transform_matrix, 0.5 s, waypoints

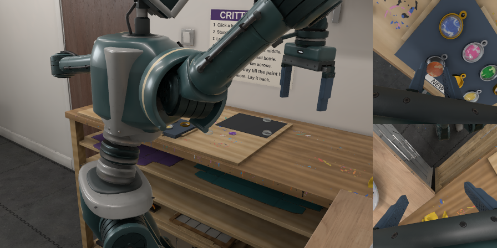R 325 -261 302, 0 0 -100, 0 100 0, 110. L 176 473 62, 0 0 -100, 87 -49 0, 31. Base. Camera -229 -824 500, 40 85 -34, 91 -42 2
right matrix: -1.000 0.000 0.001 0.325 0.000 1.000 0.001 -0.261 -0.001 0.001 -1.000 0.302; gripper: 0.110
left matrix: 0.486 0.874 0.001 0.176 0.874 -0.486 0.001 0.473 0.001 0.001 -1.000 0.062; gripper: 0.031
base: 0.000 0.000 0.000

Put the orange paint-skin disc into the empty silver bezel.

right matrix: -1.000 0.000 0.000 0.325 0.000 1.000 0.001 -0.261 0.000 0.001 -1.000 0.302
left matrix: 0.491 0.871 -0.001 0.177 0.871 -0.491 0.002 0.473 0.001 -0.001 -1.000 0.050; gripper: 0.028
